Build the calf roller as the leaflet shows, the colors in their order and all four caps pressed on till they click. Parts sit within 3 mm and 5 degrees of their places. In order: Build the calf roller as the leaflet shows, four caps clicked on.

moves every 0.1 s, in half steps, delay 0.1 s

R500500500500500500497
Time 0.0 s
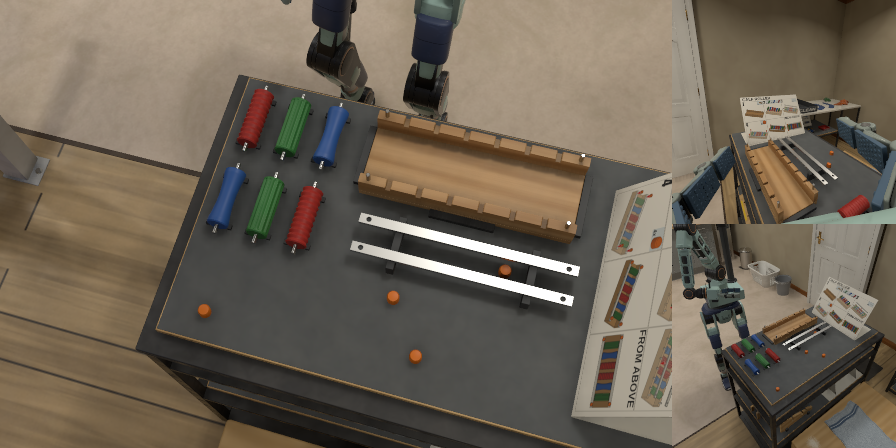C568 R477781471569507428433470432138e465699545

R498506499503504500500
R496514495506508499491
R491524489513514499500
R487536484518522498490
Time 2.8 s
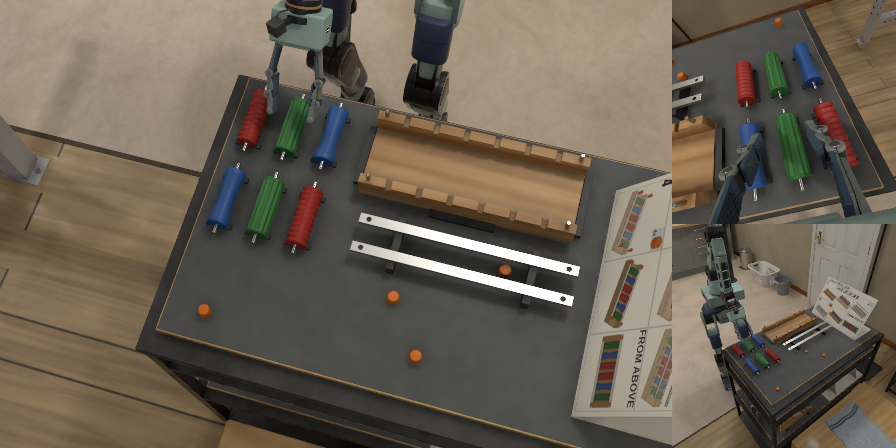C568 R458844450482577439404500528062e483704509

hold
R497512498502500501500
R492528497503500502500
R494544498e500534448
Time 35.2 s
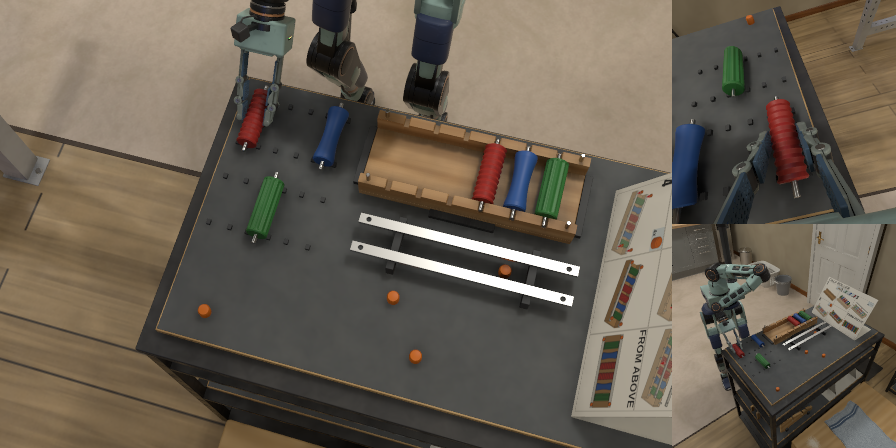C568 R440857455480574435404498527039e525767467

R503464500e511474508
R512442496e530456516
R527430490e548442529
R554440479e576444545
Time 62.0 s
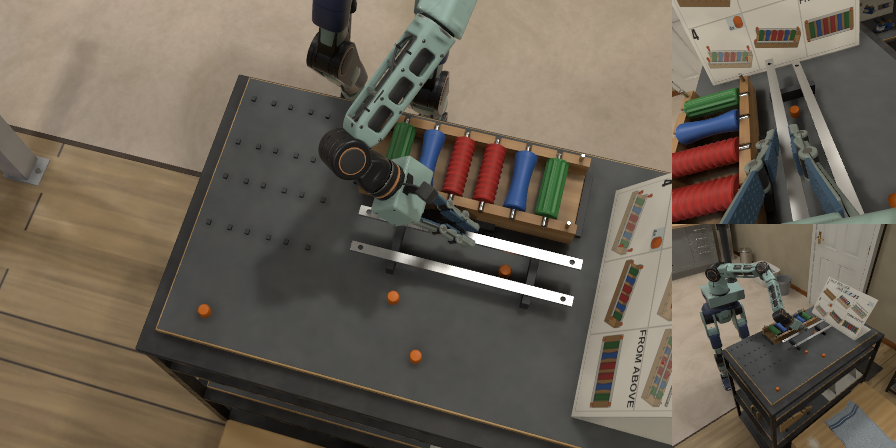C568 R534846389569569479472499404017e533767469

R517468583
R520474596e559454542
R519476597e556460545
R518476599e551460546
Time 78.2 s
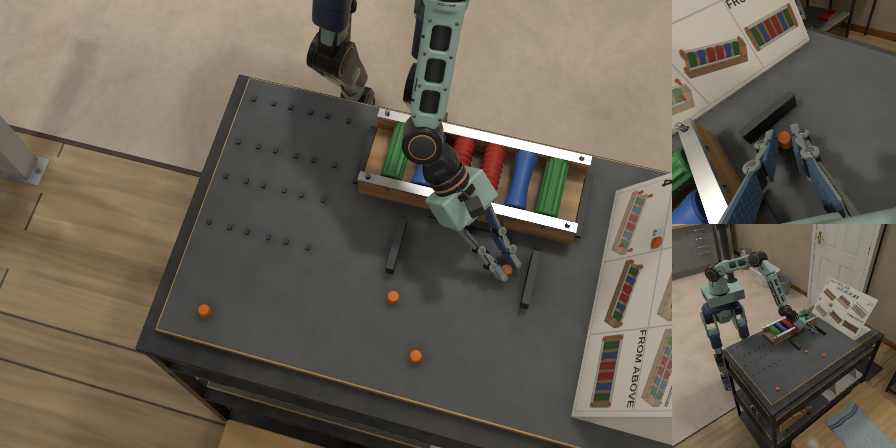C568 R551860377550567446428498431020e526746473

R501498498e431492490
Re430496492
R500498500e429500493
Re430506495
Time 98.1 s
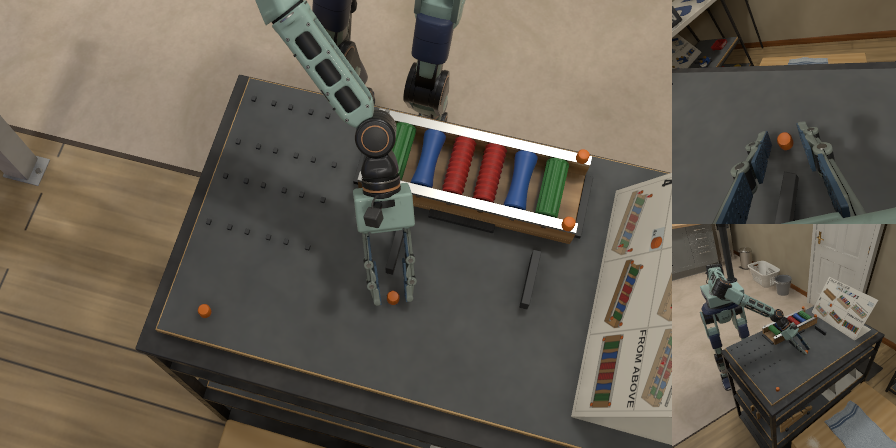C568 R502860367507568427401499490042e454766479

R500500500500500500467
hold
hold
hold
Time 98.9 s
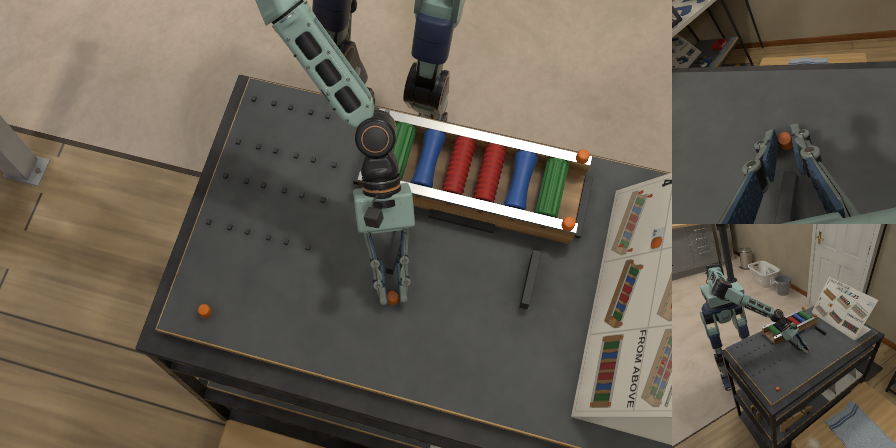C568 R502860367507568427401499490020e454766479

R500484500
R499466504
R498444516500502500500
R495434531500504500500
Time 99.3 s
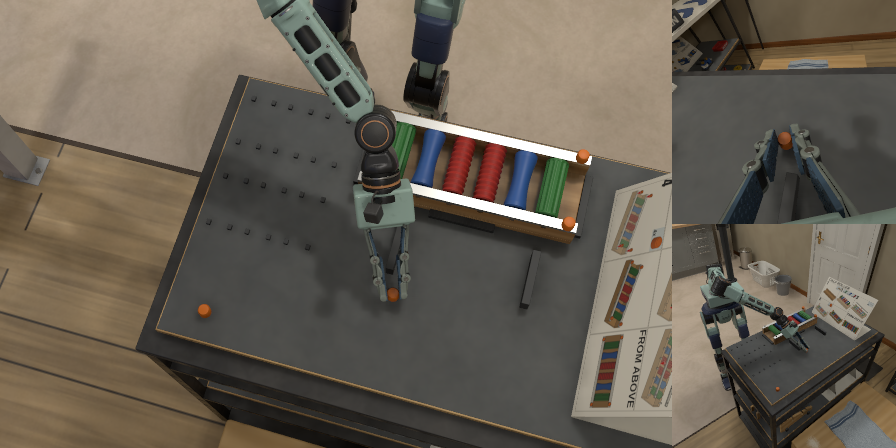C568 R502855367507568427401500490020e454763480

R488442558500508500500
R484458582502510501500
R482468595500510500500
R482474598500512500500
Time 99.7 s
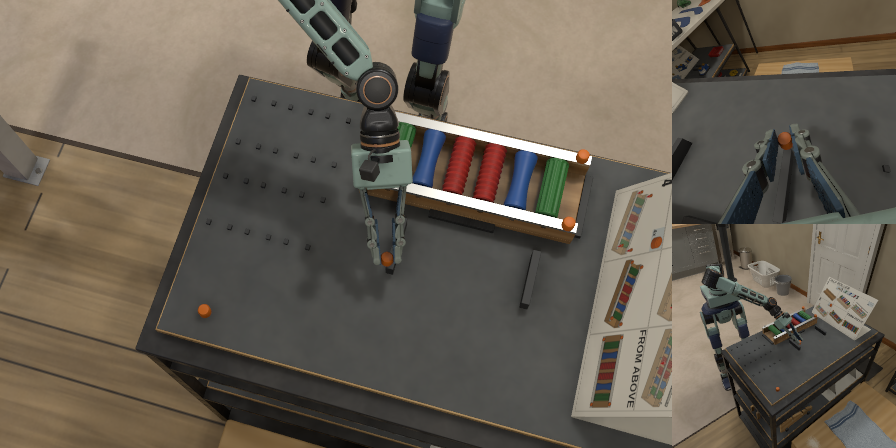C568 R499843382502567426400499496020e448751488

R482474598500512500500e466470552
R482474595502512501500e471468551
R480474597503512500500
R483478593503512500500
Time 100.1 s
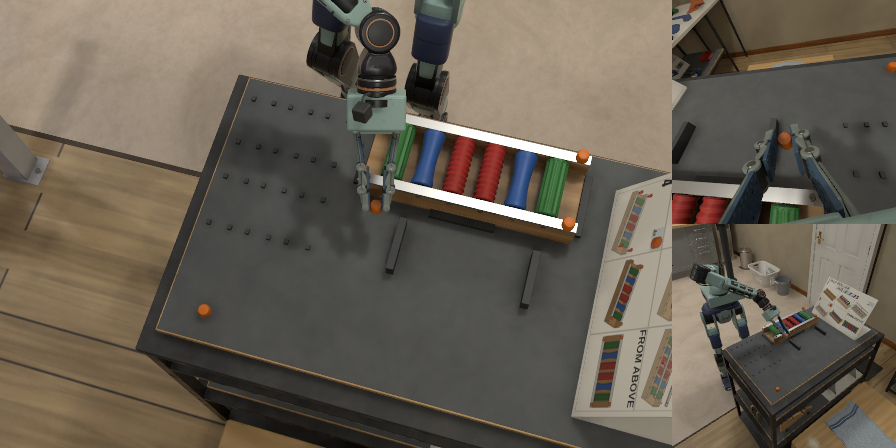C568 R496837403496567426400499505020e440744500

R486494578502510501500
R489510556500508500500
R494526530
R497532510
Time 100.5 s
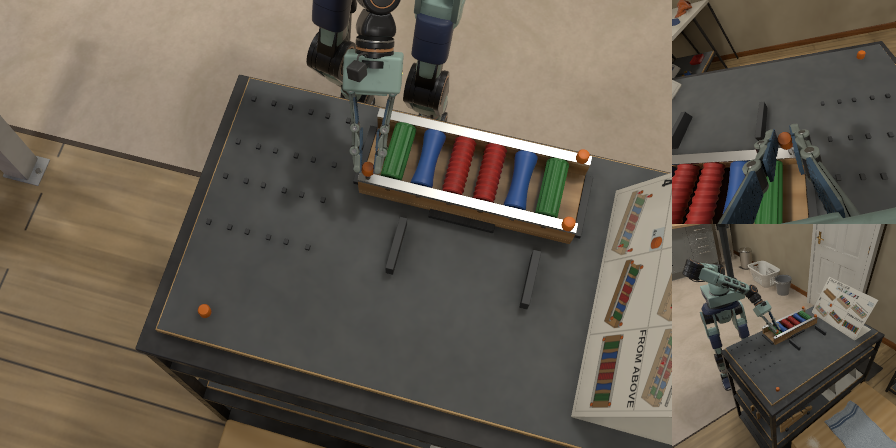C568 R493837418491567426401500511020e437740508

R502524501
hold
R499500502
hold
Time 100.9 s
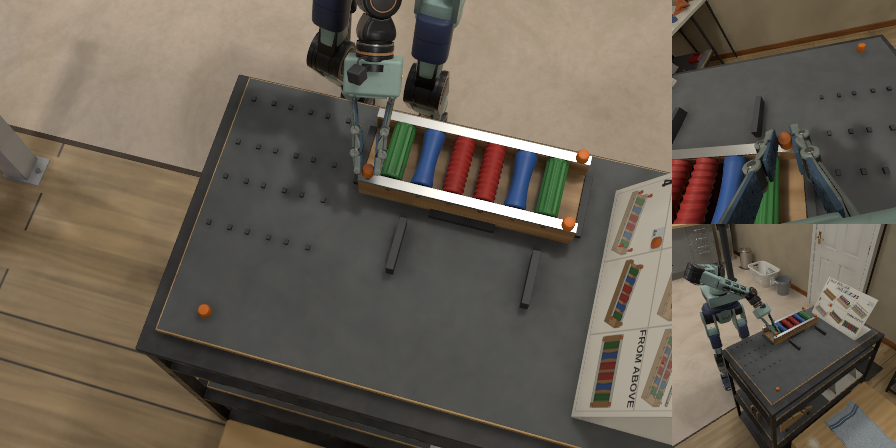C568 R493840419491567427401500512020e435744506

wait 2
R500502500
R501504498
R500506497
R498510499
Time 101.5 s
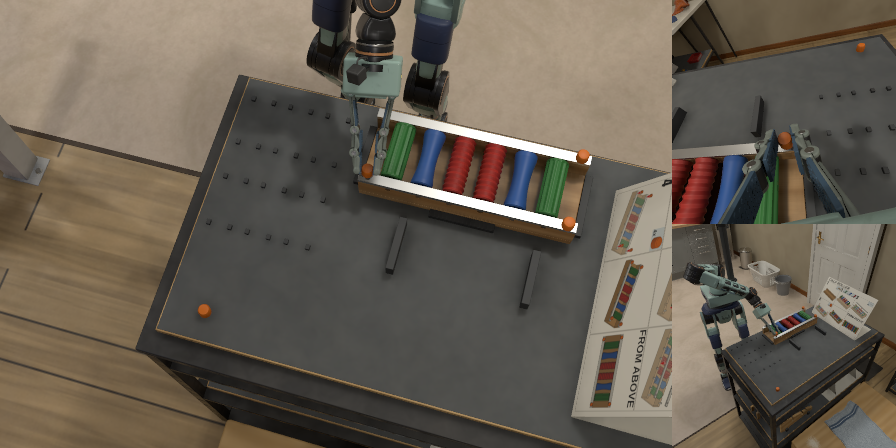C568 R493841419491567427401500512020e435744506

R500510500
R500510500
R500512500
R500510500
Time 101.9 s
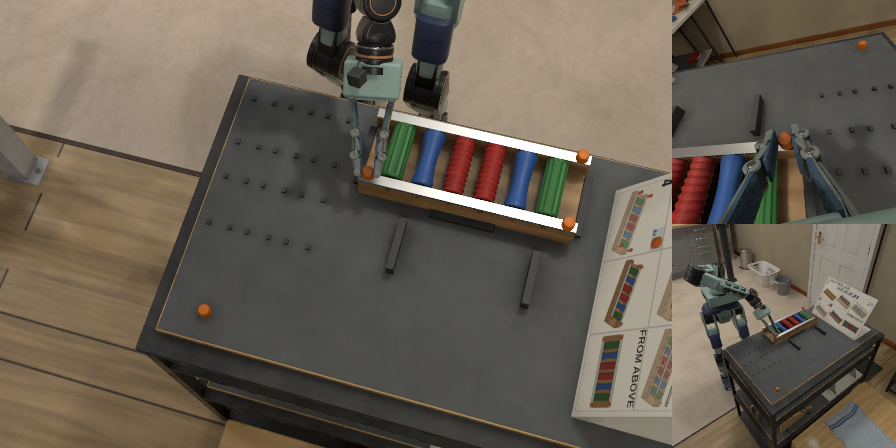C568 R493843419491567427401500511020e435746505

hold
hold
hold
R500506500
R500512500
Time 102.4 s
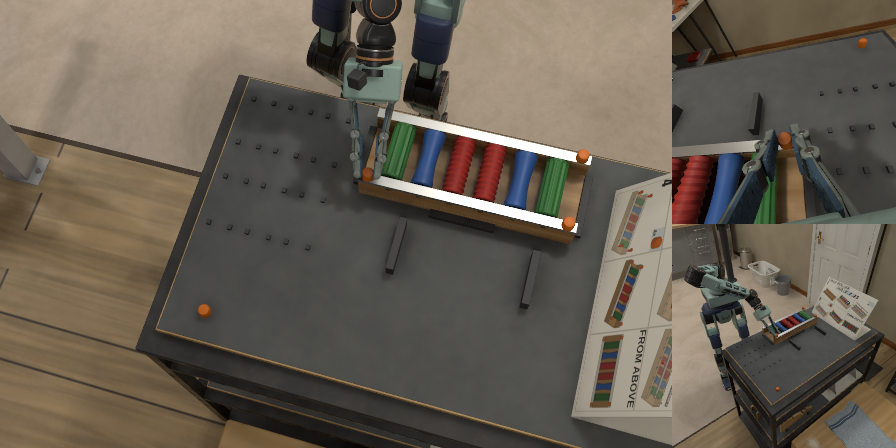C568 R493844419491567427401500512020e435747504

R500514500
R500518500
hold
R498514499
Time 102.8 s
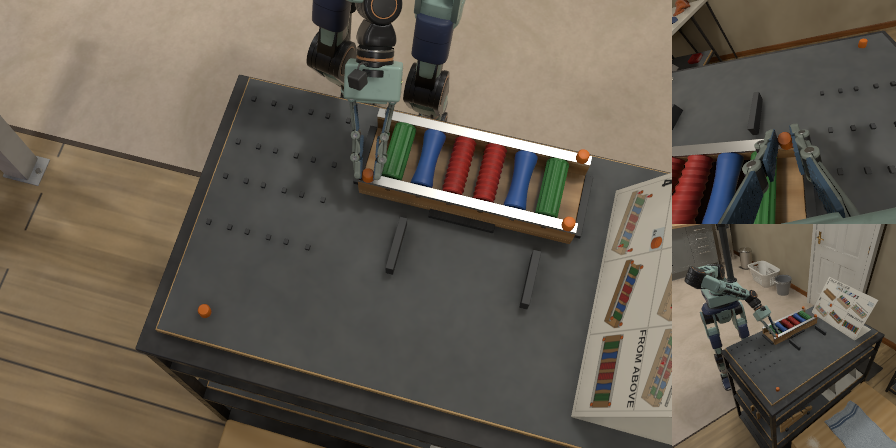C568 R493845419491566426401500511020e435749504

R498506499
R498498499
R500496500
hold
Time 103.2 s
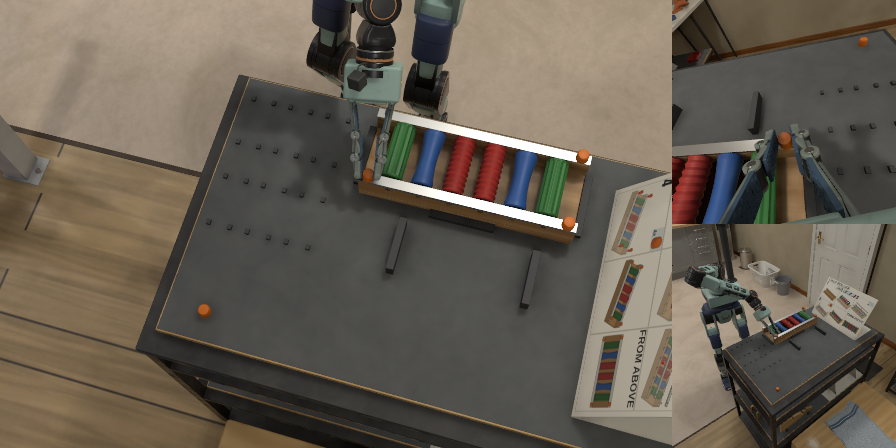C568 R493845419491567427401500511020e435748504

hold
R500500500
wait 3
R500500500500500500510
R500500500500500500509
hold
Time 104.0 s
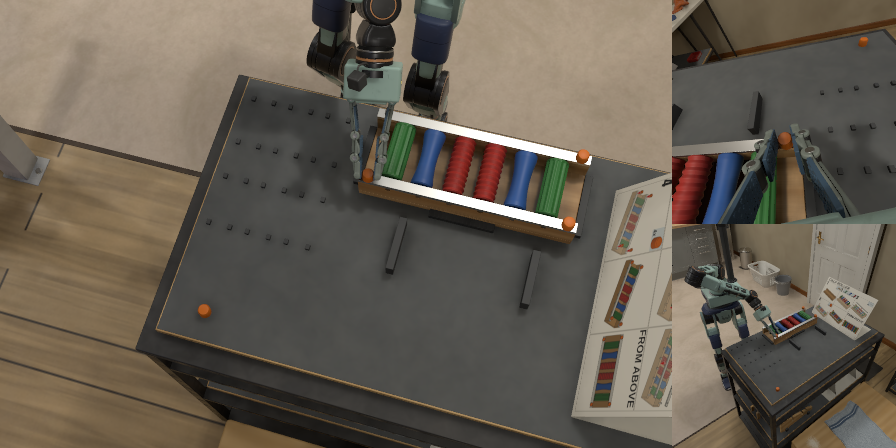C568 R493845419491567426401500511025e435748504

hold
R500492500
R499474502
R497456500
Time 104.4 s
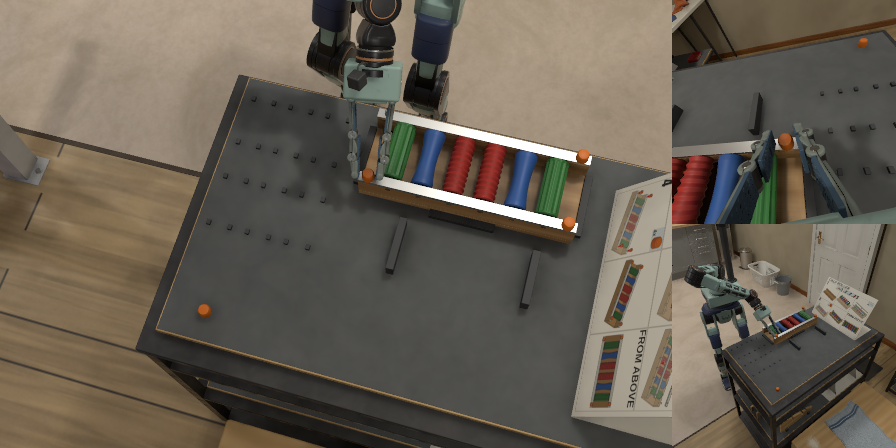C568 R493844418491567427401500511030e435747504

R492440497500502500500
R480440486502504501500
R458468465502506501500
R437494448500508500503
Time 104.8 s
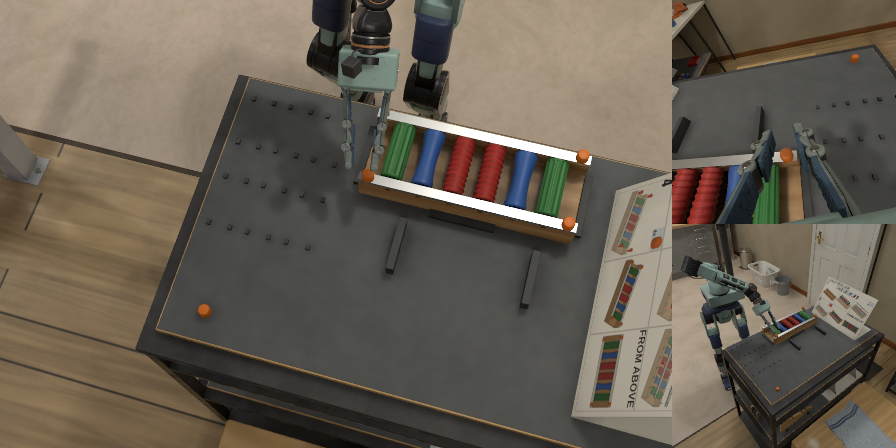C568 R490832416490567427401499513030e437736510

R422508437501508498500
R417512434501510498500e490520497
R413514433502510501500e493524490
R414516434502510501503
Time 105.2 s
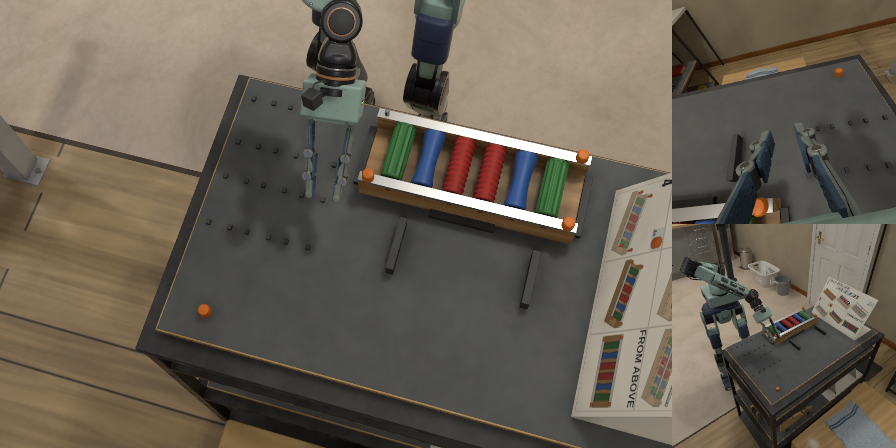C568 R472834403485569429402500521033e436737511

R414514431500510500500
R415514432501510498500
R413514433501512498500
R413516433502512501504e506534467
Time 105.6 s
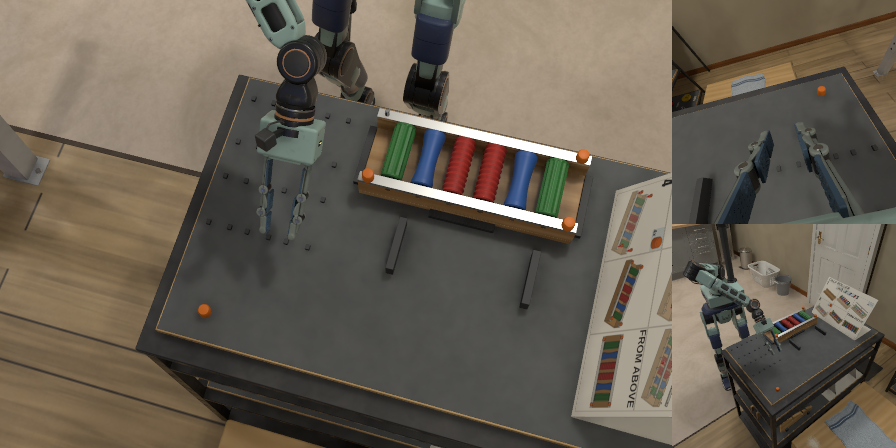C568 R453837388480570431404500528036e437742506

R415516432502510501500
R414516431500510500500
R414514431500510500500
R416522435502510501500
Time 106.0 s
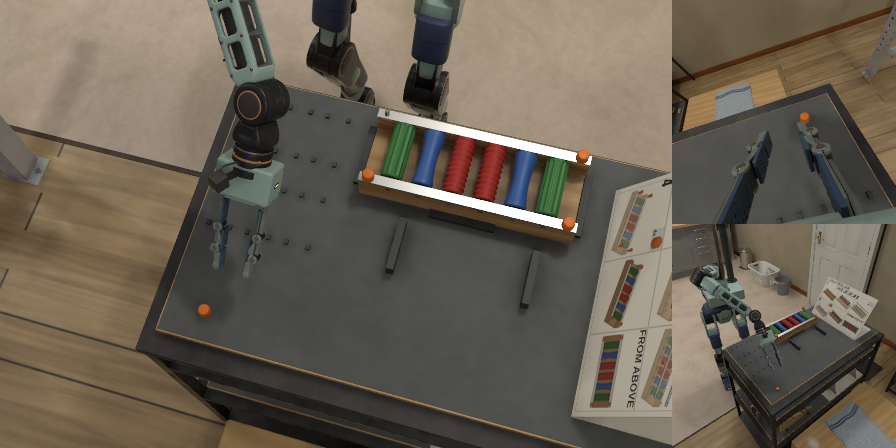C568 R434840373475571434406500535040e439749498

R431534446502510501500
R450544460499508502503
R475544480
R492538494
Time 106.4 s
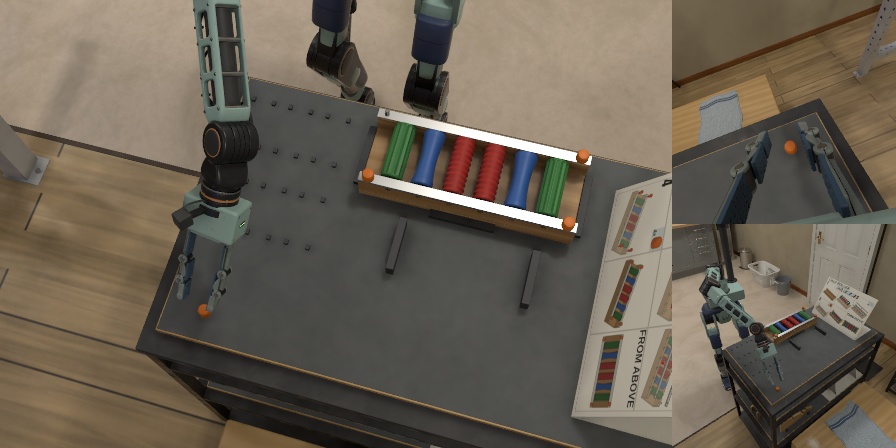C568 R420848362471571436409499541043e442762489

R500522500
R503508500500500500500
R503500500
hold
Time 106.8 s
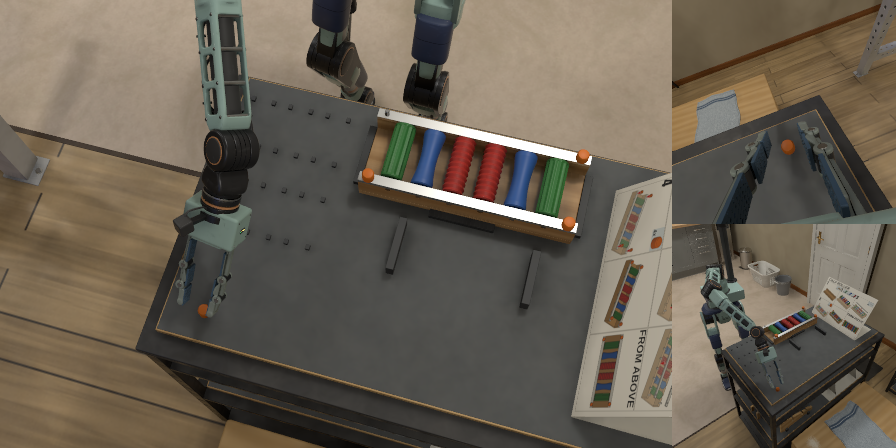C568 R420852362471571436409499541043e443766488

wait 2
R500516500
R500534500
R501542498
R501536498
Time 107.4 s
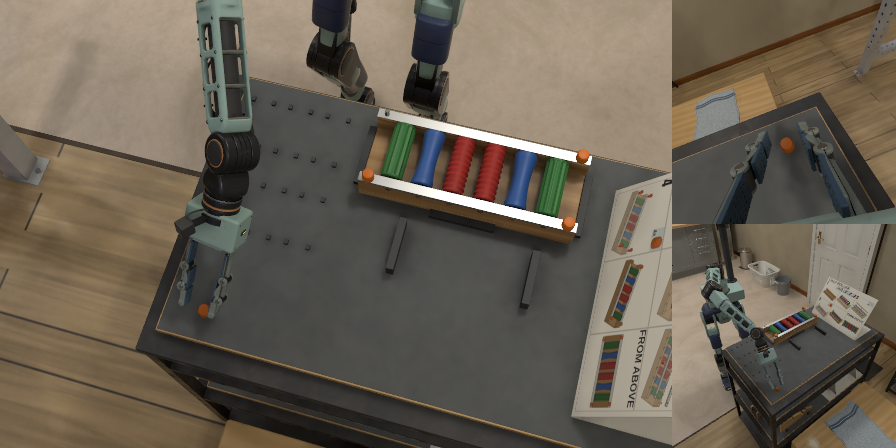C568 R420855362471571436409499541043e443768487

R500520500
R499508502
hold
R500500500500500500466
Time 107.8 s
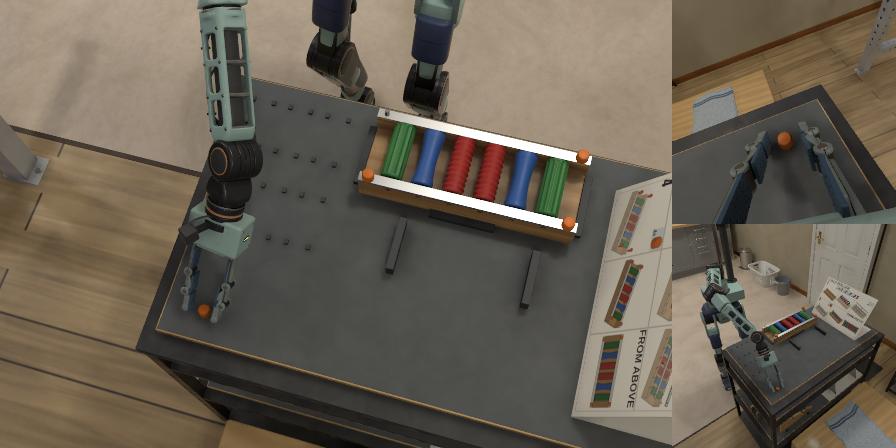C568 R420860362471571436409499541043e444771486

hold
hold
hold
hold
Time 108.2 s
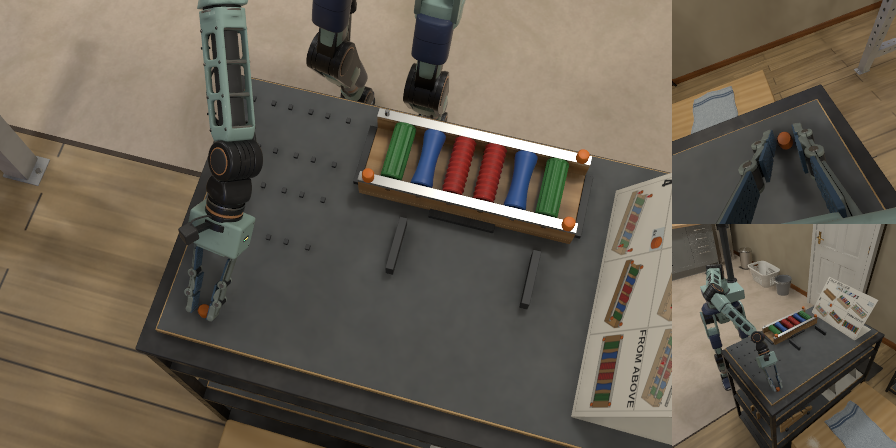C568 R420860362471571436409499541021e444772486

hold
hold
hold
R500480500e494494505
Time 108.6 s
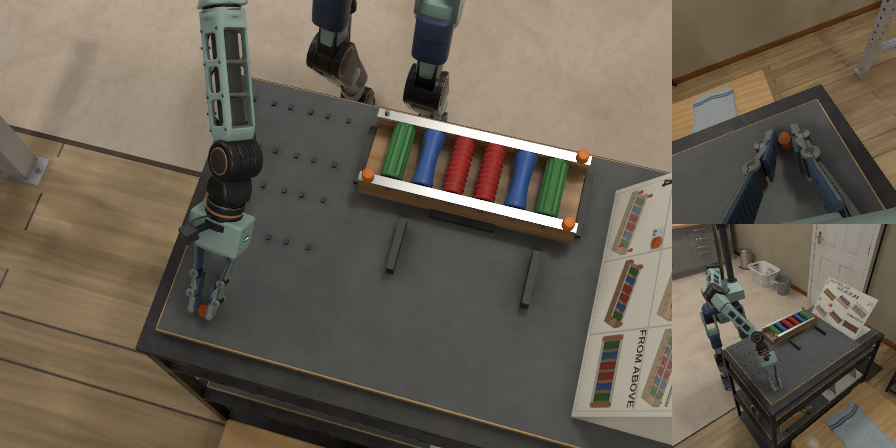C568 R420860362471571436409499541021e444772486

R502460504
R511444515
R528440530500502500500
R547454551500504500500
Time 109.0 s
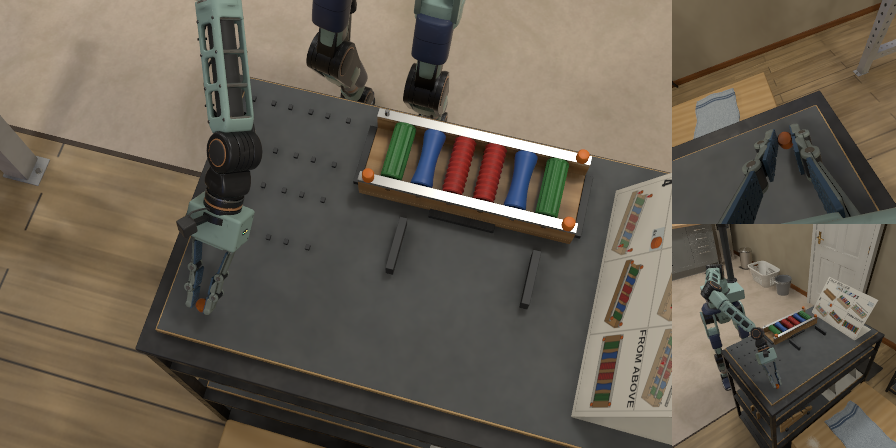C568 R421853363471571436409499541021e442766489

R565474571503506500500
R574486579503506500500e491442533
R575488581501506498500e491452533
R574490579501506498500e497458528
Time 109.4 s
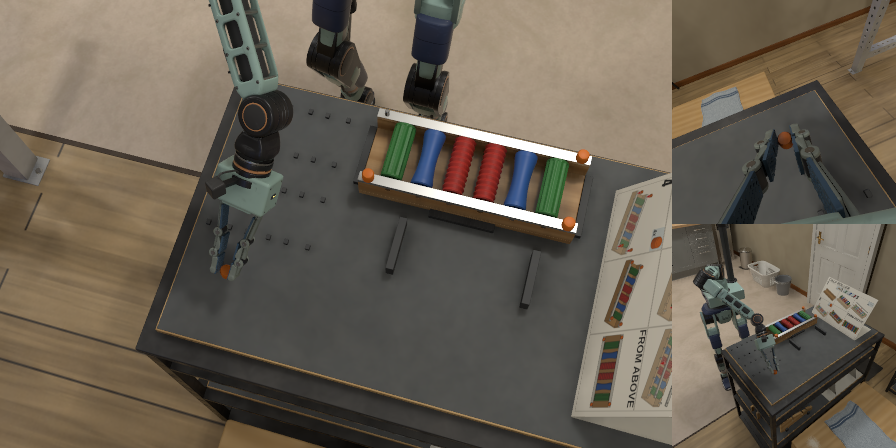C568 R434845377468571437410499544021e440751496

R574490579503506500500e504458522
R575488581502506501500e507462517
R575490581502506501500e508468513
R577490582501506498500
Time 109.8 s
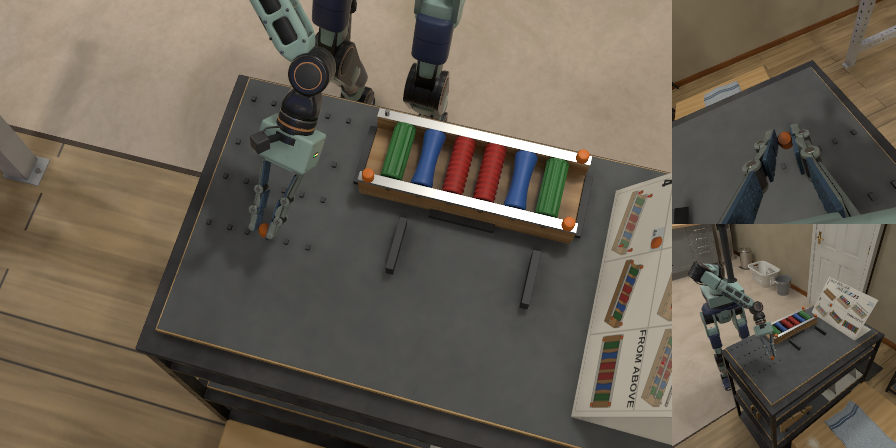C568 R450842395465570438412499548021e440742501

R575488581501506498500
R574490579503506500500
R575490578503506500500
R574488579502508501500e526482487
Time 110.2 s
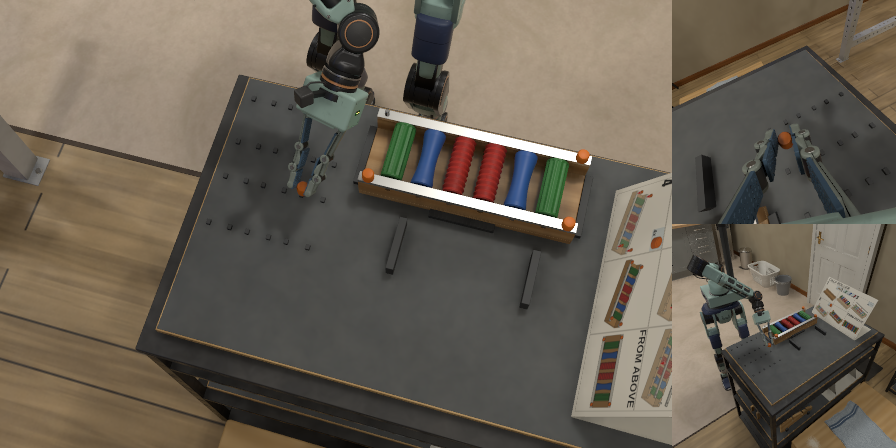C568 R467839412463571439414500551021e443735503

R575488581502508501500
R575490581500506500500
R575490581500506500500
R574488579502508501500
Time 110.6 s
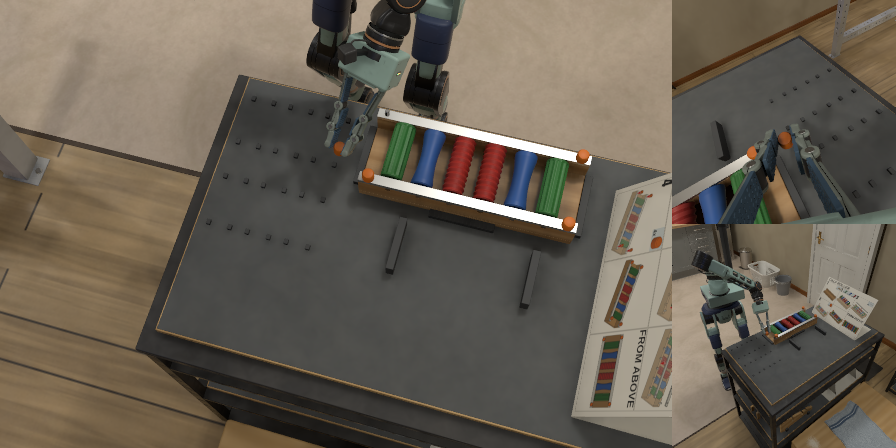C568 R484836430461570441417500555021e450731500

R573490577503508500500e549496462
R566500566e547512458
R551516553500504500500
R530530531
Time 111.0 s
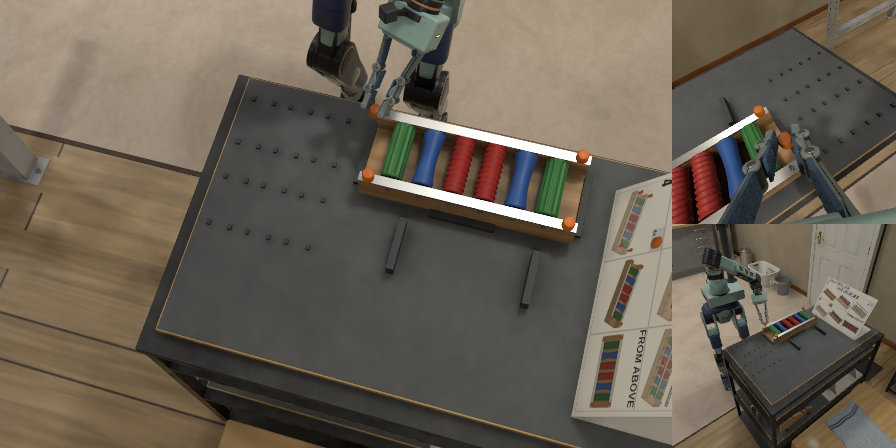C568 R499834446458570443419500559021e460730492

R514536512503502500500
R503524502
hold
hold
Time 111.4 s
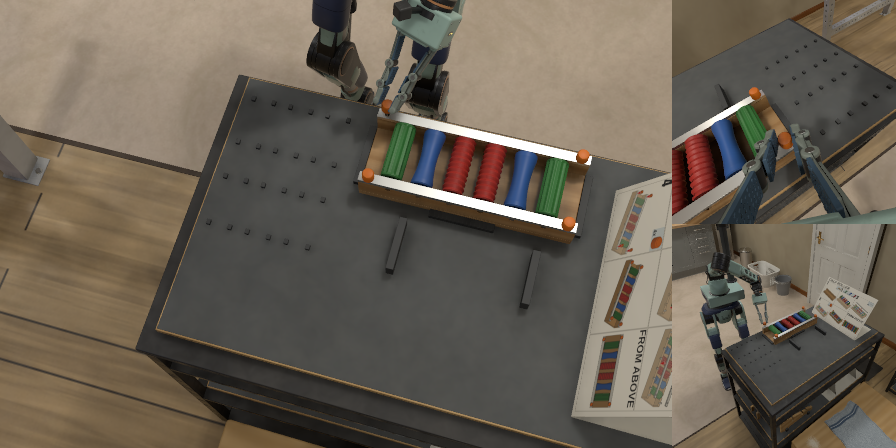C568 R503840450457571444420499560021e465735485

hold
R500502500
R500504500
R500506500
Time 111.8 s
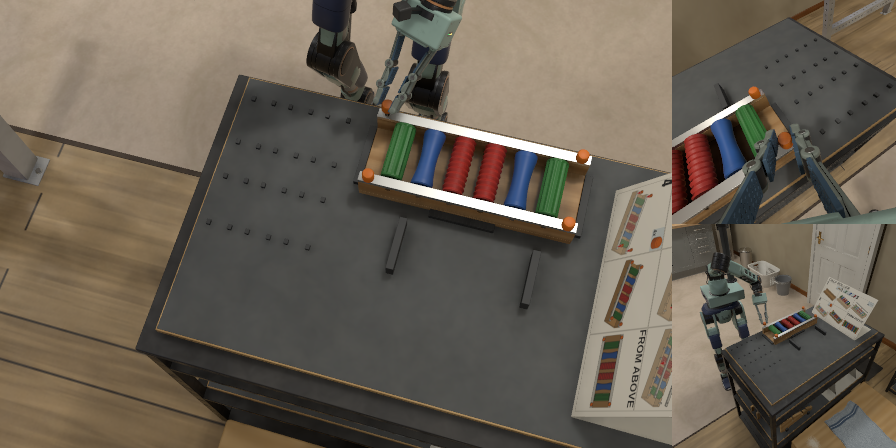C568 R503840450457571444420499560021e465735485

R500508500
R501510498
R501512498
R500512500
